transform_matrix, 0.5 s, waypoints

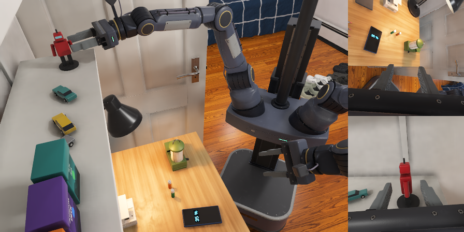R 615 -584 1387, 80 -59 -8, -59 -81 0, 56. L 571 22 1098, -12 -76 -64, -58 -47 66, 48. Camera 1092 22 1707, -65 -38 -66, -46 88 -5
right matrix: 0.064 -0.592 0.804 0.615 -0.047 -0.806 -0.590 -0.584 0.997 0.000 -0.079 1.387; gripper: 0.056
left matrix: 0.805 -0.581 -0.117 0.571 -0.452 -0.475 -0.755 0.022 0.383 0.661 -0.645 1.098; gripper: 0.048

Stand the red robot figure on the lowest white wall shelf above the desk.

right matrix: 0.074 -0.588 0.805 0.554 -0.050 -0.809 -0.586 -0.539 0.996 0.003 -0.089 1.398
left matrix: 0.809 -0.577 -0.113 0.571 -0.447 -0.480 -0.755 0.022 0.381 0.662 -0.646 1.098
